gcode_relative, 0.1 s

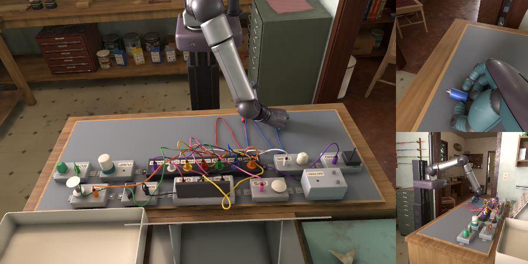R 412 282 910, -53 4 -85, 4 100 2, 11, tips 18 28 106, 18 65 108, 6 43 74, -10 40 66, -21 39 60. Base. Camera 1318 32 1708, -73 -5 -68, 0 100 -6

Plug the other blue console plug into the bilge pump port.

G91 G1 X0.0 Y0.0 Z0.0 A0.0 B0.0 C0.0 S5.0
M100 (index) 0.1 -1.6 -0.7
